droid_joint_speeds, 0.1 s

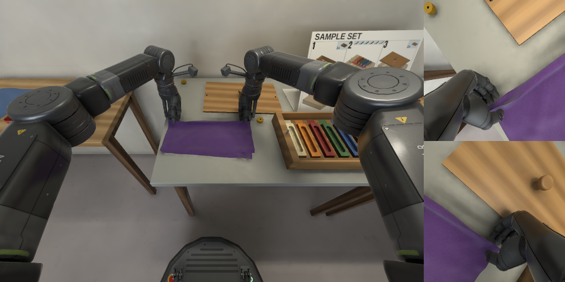R joints 104 14 -109 48 106 -80 29, 608 -131 22, -61 -2 -79, 79 3 -61, 19, tips 15 29 124, 21 66 123, 4 60 123, -13 65 121, -27 67 109. L joints 98 17 -91 48 90 -88 29, 609 147 22, -61 2 -79, -79 3 61, 19, tips 15 -29 124, 21 -65 124, 4 -60 122, -13 -65 122, -27 -67 109. Torso joints 178. Base. Head 0 43. Camera 157 0 471, 60 0 -80, 0 -100 0

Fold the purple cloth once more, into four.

[0.00, 0.00, 0.00, 0.00, 0.00, 0.00, 0.00, 0.70, 0.000, 0.000, 0.000, 0.000, 0.005, 0.010, 0.000, 0.000, 0.000, 0.000, 0.000, 0.000, 0.000, 0.000, 0.000, 0.00, 0.00, 0.00, 0.00, 0.00, 0.00, 0.00, 0.71, 0.000, 0.000, 0.000, -0.002, -0.008, 0.013, 0.000, 0.000, 0.000, 0.000, 0.000, 0.000, 0.000, 0.000, 0.000, 0.000, 0.000, 0.000, 0.00, 0.00, 0.00]
